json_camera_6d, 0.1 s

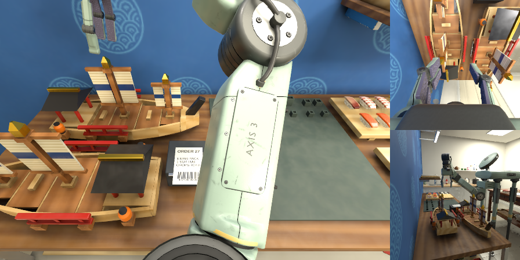R -216 -207 424, -18 68 71, -1 72 -69, 65. Base. Head 0 46. Camera 490, 0 -70 -72
{"arm": {"position": [-0.216, -0.207, 0.424], "rotation": [0.983, 0.129, 0.127, -0.006, 0.723, -0.691], "gripper": 0.065}, "base": [0.000, 0.000, 0.000], "head": [0.002, 0.801]}

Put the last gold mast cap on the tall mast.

{"arm": {"position": [-0.213, -0.202, 0.415], "rotation": [0.984, 0.129, 0.124, -0.007, 0.718, -0.696], "gripper": 0.070}, "base": [0.000, 0.000, 0.000], "head": [0.003, 0.801]}
